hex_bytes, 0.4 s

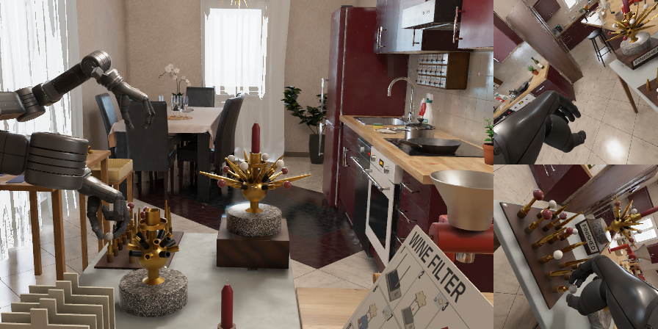R -314 405 1142, 12 94 -31, 93 0 36, 18, tips 15 29 124, 24 61 126, 6 63 125, -10 40 66, -21 39 60. L -332 208 1577, 9 100 1, -99 9 -9, 26, tips 15 -26 125, 21 -67 125, 4 -67 125, -12 -67 122, -28 -70 109. Base. Camera 1391, 0 20 98, 100 -2 0

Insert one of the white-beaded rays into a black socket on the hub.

7FA8027FE800800800FFF8018197FA7FB7B88028007BD801800800800800800800800800800800800800BC0800800800800800800800800800800800800800800800800800800
